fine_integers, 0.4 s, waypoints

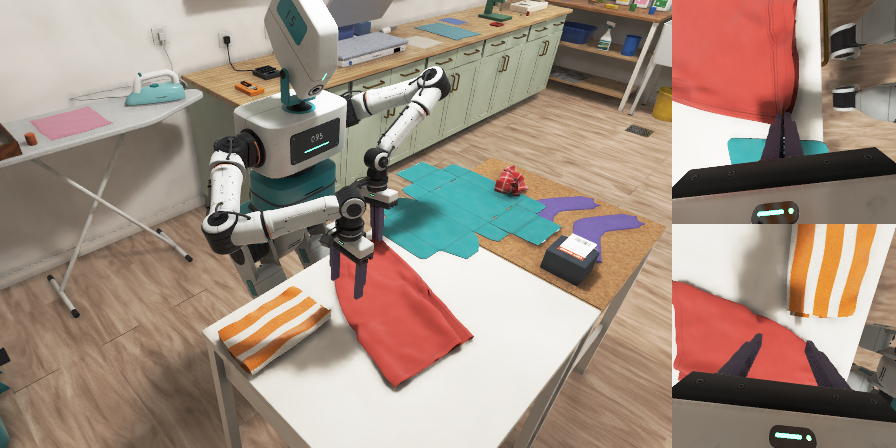R 475 -207 250, 0 0 -100, -100 9 0, 80. L 347 82 184, 18 -8 -98, -98 -1 -18, 3. Base. Camera 1059 -896 1099, -55 60 -59, 72 69 3
47485,-20716,24952,-21124,23180,25,8023,34738,8192,18374,-21597,21624,-2875,314,0,0,0

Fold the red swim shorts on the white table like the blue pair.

47461,-20785,24987,-21119,23181,18,8023,36449,8194,18382,-21608,21629,-2862,0,-1540,1,0
